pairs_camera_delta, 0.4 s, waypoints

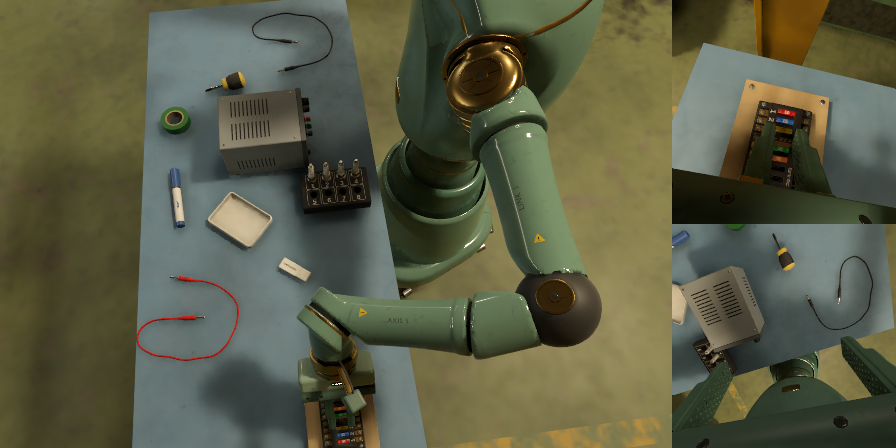R -124 -433 808, 0 40 92, -2 -92 40, 110. L 8 312 777, 8 86 50, -99 12 -4, 19. Base. Camera 1759, 0 -40 -92

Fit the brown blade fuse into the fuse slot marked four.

R: position x=+0 y=-1 z=+1 | L: position x=+1 y=+8 z=-3 rotation rx=+0.2 ry=-0.1 rz=+0.1 grip=-3 | base forward=+0 left=+0 turn_left=+0.0
